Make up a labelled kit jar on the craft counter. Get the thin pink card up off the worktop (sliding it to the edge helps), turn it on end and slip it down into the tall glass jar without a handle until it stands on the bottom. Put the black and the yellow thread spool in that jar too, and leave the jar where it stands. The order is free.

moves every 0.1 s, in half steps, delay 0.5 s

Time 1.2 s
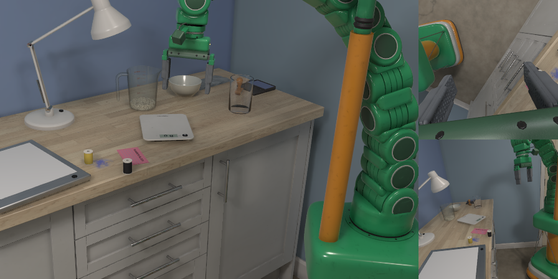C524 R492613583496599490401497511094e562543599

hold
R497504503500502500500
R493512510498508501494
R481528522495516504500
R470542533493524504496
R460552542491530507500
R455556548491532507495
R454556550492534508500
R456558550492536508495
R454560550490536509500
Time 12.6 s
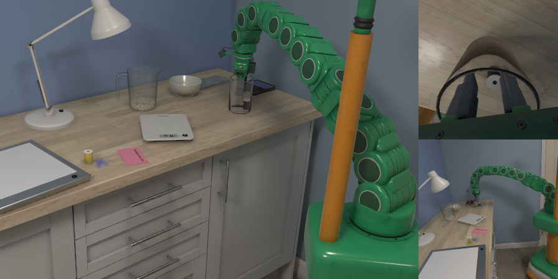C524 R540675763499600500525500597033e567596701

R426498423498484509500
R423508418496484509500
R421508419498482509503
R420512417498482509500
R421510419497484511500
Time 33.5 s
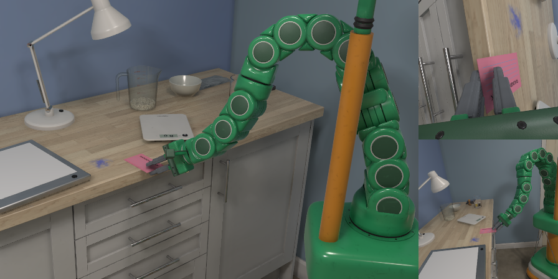C524 R466693632423554532460418542016e543593613

R489458513e513472494
R491468511
R493482504
R498494501
hold
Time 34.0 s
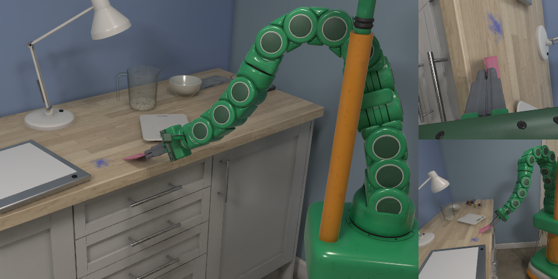C524 R464680635422554532460418542002e548584610

hold
hold
hold
R505492509498502499500
R512480520494506500500
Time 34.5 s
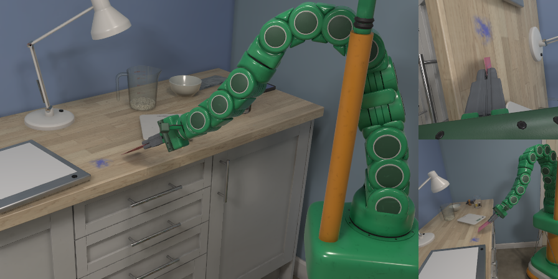C524 R462676636422554532460418541002e549581610

R524462539489514499500
R533448557485520498500
R540440568483522499500
R544434573481526499500
R545430577479526498500
R545430579479526498500
R546434581479526498500
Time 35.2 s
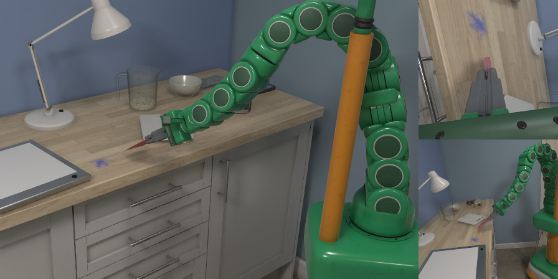C524 R465672641424556534462420547002e553577611

R548440580481528497500
R551444585479528498500
R552452587479528498500
R554462589479526498500
R552464589479526500500e507486538
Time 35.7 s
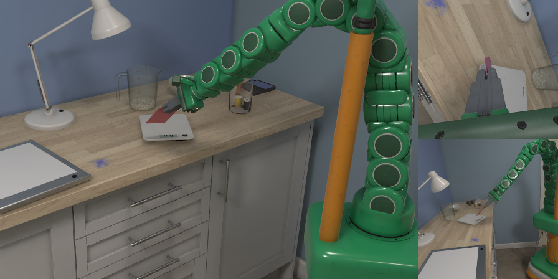C524 R476654660433563539475431568002e565564612

R555472591479526500500e507490548
R556474594479528498500e503494555
R556478594481528497500
R556480596481526499500
R558486596479526500500
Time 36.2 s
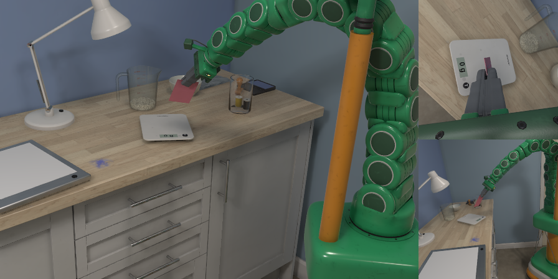C524 R491639685445573540495449586002e569557615

R556490594479526500500
R558496596481526497500
R556492596481526499500
R556494594481526499500
R557496592481524499500
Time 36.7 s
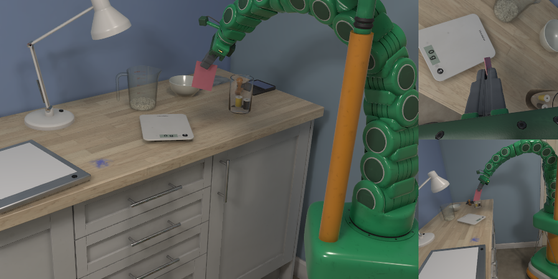C524 R505633708455581538515465592002e569556628

R555492592481524499500
R553496591481524499500
R548494582484522501500
R544496573484520501500
R535498559487516499500
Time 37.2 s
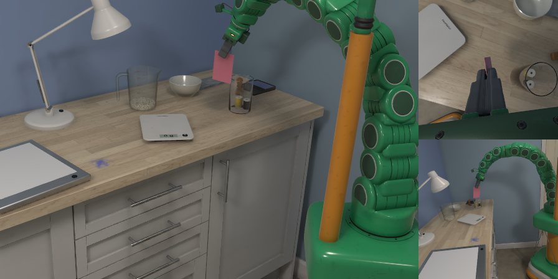C524 R522631737466589531539484591002e576560658

R524500541492510500500
R512502521496506499500
hold
hold
R500500500
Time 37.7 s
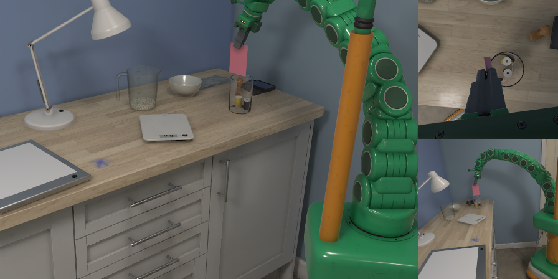C524 R534630757472593522555497583002e584566681

hold
R500506500501500502500
R502518499
R502532499499500502500
R498544501
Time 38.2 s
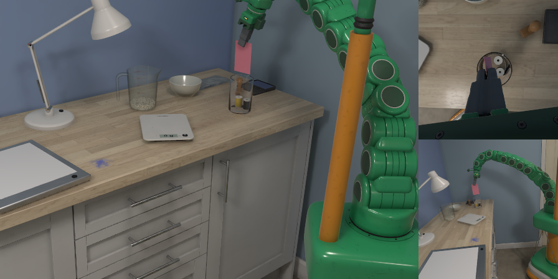C524 R538630763473594520560500580002e587570689

R498556499501500502500
R499560496
R497558497
R496564495
R497560497
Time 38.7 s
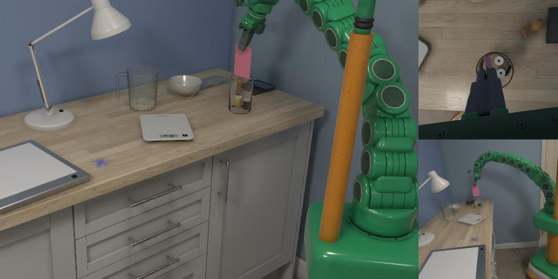C524 R538635763472594519560501580002e587571689

R499562496
R500554500
R500542500
R499530498
R500520500
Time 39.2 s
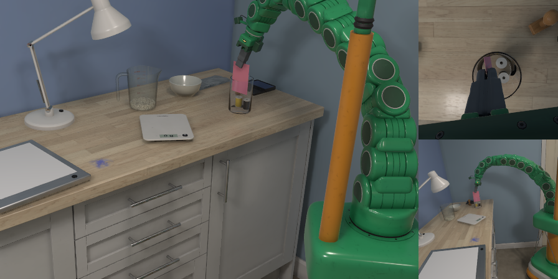C524 R537651762471594520560501580002e584575687

R500510500
R500502500
hold
hold
R500506500
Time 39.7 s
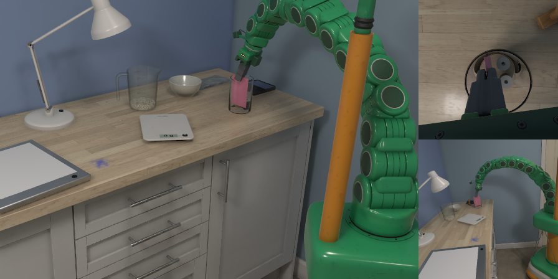C524 R537664762471594520560501580002e582580688

R500512500
hold
R500502500500500500510
hold
hold
hold
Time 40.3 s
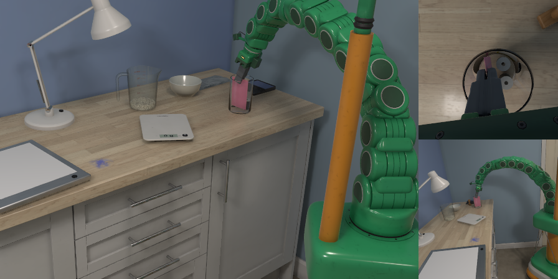C524 R537665762471594520560501580002e582580688

R500496500
R503486497502500501500
R507472494505500503500
R513450488507500504500
R520432482507500504519
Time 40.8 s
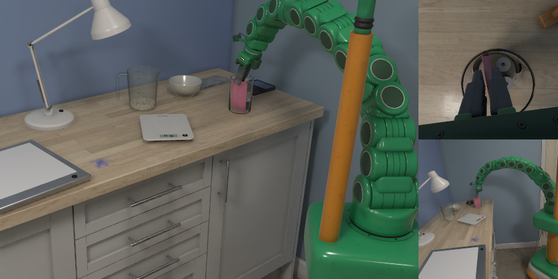C524 R537666762471594520560501580012e581581689

R521420473507500504500
R520422467507500504528
R513444473505500503500
R508462483
R504484493500500500500
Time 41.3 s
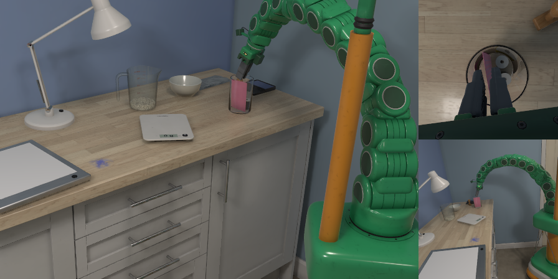C524 R539658760469592524560499580013e583576685

hold
hold
hold
hold
hold
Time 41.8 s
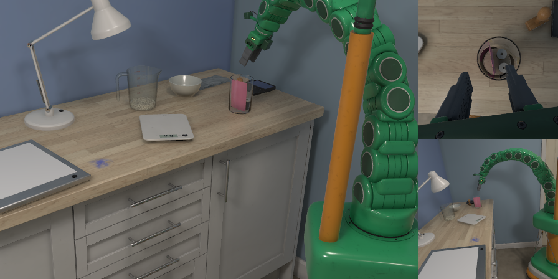C524 R543643754467590528560497580048e587564673

hold
hold
hold
hold
hold
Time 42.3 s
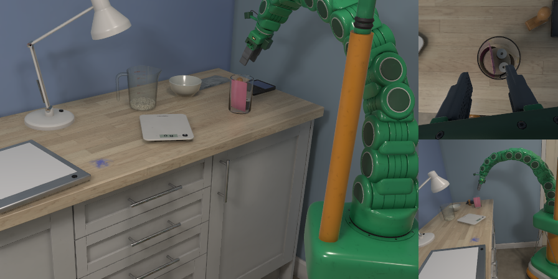C524 R543643754467590528560497580048e587564673

hold
hold
hold
hold
hold
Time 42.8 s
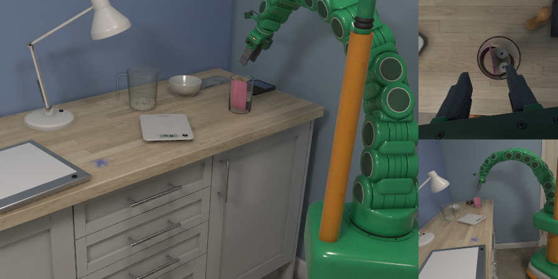C524 R543643754467590528560497580048e587564673

done
